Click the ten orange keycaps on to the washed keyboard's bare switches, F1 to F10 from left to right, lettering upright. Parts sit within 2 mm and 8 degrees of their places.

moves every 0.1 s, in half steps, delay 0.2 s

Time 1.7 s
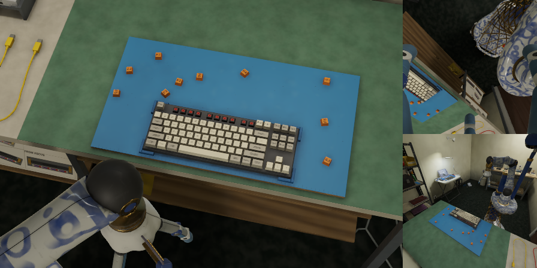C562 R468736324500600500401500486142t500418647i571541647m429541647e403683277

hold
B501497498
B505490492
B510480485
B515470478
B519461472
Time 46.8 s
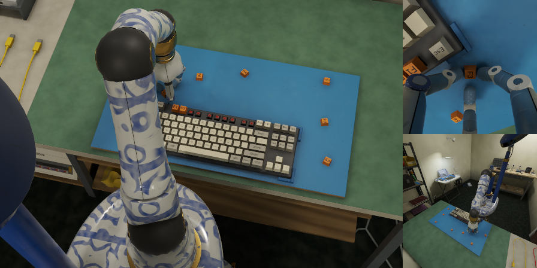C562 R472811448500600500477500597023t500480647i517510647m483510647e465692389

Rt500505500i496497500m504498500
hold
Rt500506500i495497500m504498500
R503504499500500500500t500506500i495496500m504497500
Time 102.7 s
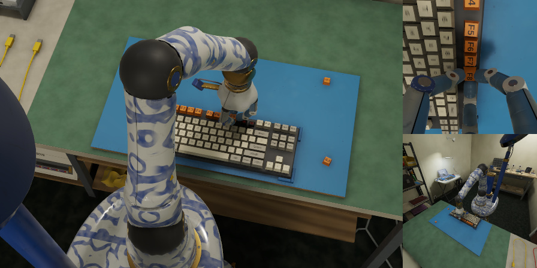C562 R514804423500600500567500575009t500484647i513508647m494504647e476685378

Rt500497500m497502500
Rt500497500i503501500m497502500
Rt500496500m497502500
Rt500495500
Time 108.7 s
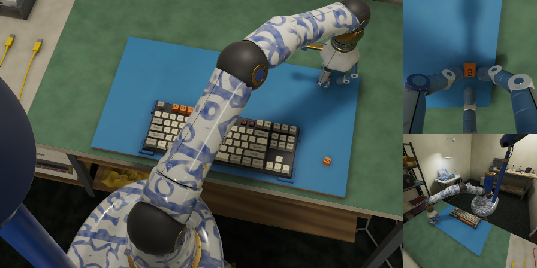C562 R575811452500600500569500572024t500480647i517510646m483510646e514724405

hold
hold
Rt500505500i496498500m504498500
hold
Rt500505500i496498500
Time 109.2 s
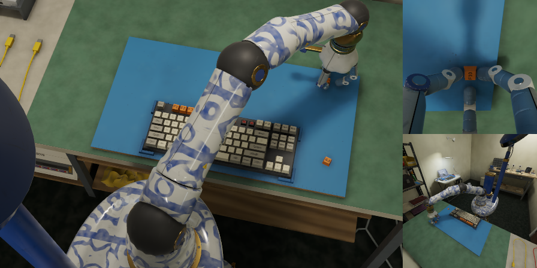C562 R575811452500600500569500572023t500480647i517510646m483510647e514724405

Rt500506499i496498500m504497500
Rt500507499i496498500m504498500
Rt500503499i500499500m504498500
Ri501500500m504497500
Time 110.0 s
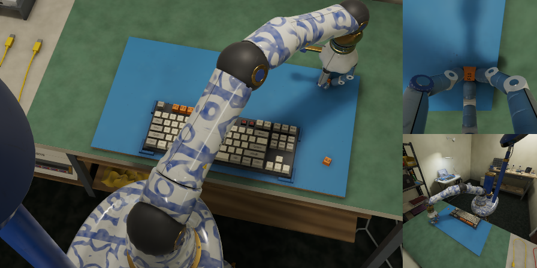C562 R575811452500600500569500572012t500483648i514508647m492504647e514724405

Rt500506497i495497497m503498497
R500502500500504500500t500506498
R496494498500510500500
R486478491501526498500i496497499e475476502
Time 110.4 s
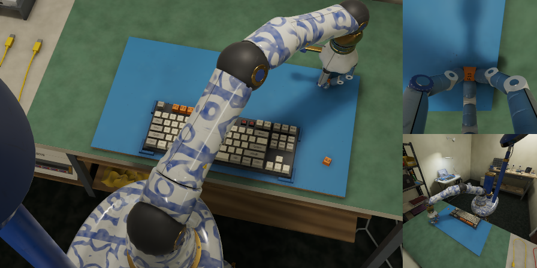C562 R575811452499600500571501571009t500484647i512508646m494503645e514724405

R470460484501550498500i496496499e456458499
R456450475500572500500
R450450470499586502500
R445460467497592501500
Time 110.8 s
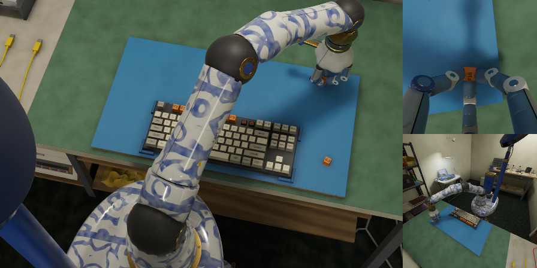C562 R567802448500600501594499534008t500484647i512508647m494503645e505715404

R443476467497594501500
R443488467497596501500
R445496466497596501500e436476499
R445500468497596501500e436482499
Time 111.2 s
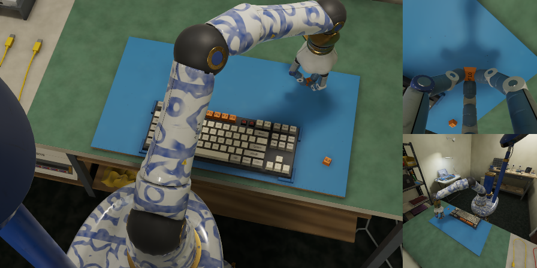C562 R555798440500600501593500463008t500484647i512508647m494503645e492705401

R444500469497596501500i496496497m502499499e438484495
R443500467497596501500e439486494
R443500467497594501500e439488494
R445500468498594499500e439490494
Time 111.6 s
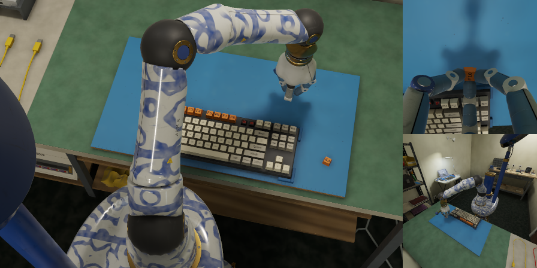C562 R544798434500600500552500414008t500484647i512508646m494503646e478701400

R446500468498596499500e437494493
R445500468499596502500e437500493
R445502468499594502500
R450506470497584501500
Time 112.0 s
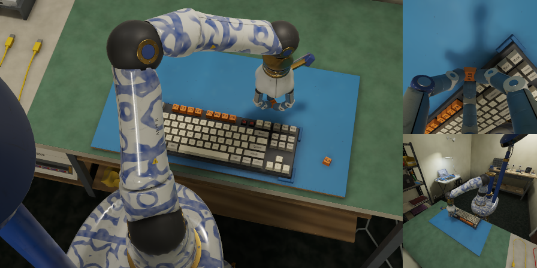C562 R532798427500600501481501402008t500484647i512508646m494503646e464699398

R460514477497568501500
R473518483497546501500
R486516491497522501500
R496510498499508502500
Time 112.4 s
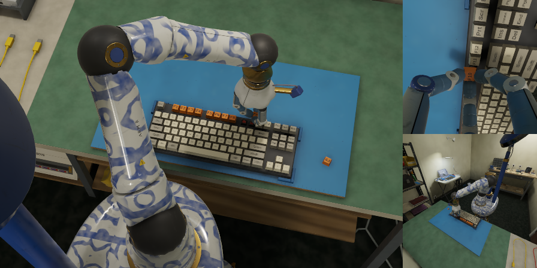C562 R522801421500600500433500426008t500484647i512508646m494503646e453701397

hold
hold
hold
R498502499500494500500
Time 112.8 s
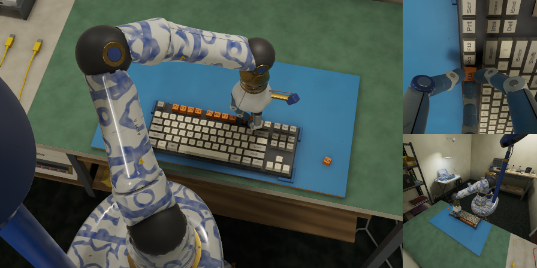C562 R522801421500600500431500427008t500484647i512508646m494503646e453702398

R496506500500490500500
R497508501
R500508500
R501506498500498500500
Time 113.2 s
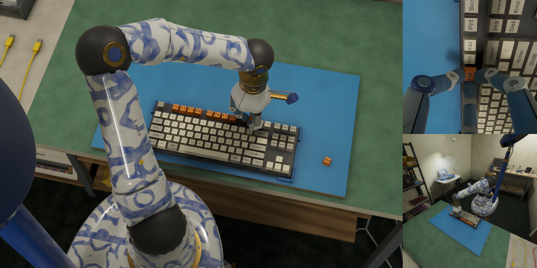C562 R521803421500600500435500424008t500484647i512508646m494503646e454702398

R500502500
hold
hold
Rt500505498i497495498
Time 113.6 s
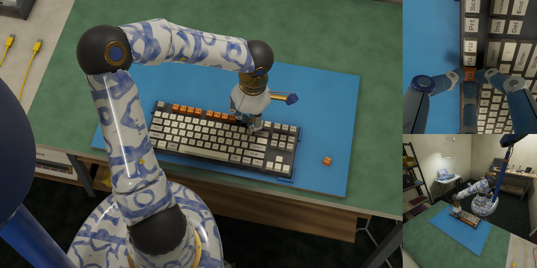C562 R522803421500600500435500424008t500484647i512508646m494503646e454702398

hold
Rt500504498i497496498
Rt500501500i499499500m501500500
Rt500499500i500501500m499500500
Rt500498500i501501500m499501500
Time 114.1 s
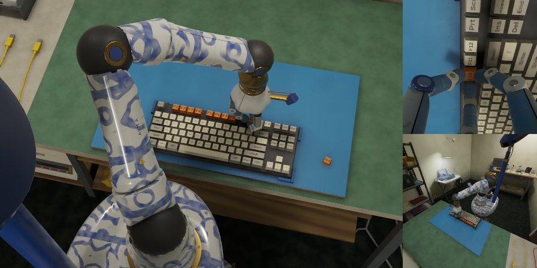C562 R522803421500600500435500424009t500484647i512508646m494503646e454702398

Rt500498500i502501500m498501500
Rt500498500m497502500
Rt500497500i503501500
Rt500499499m494503500
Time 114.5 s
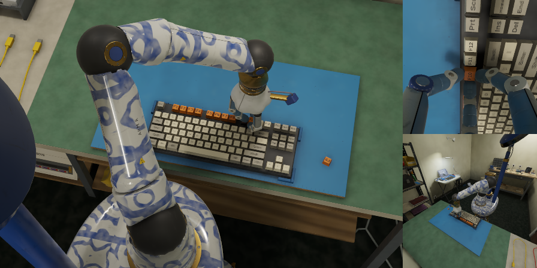C562 R522803421500600500435500424012t500482647i514509647m493504646e454702398

Ri501500500
Rt500501500i501500500
hold
R500498500
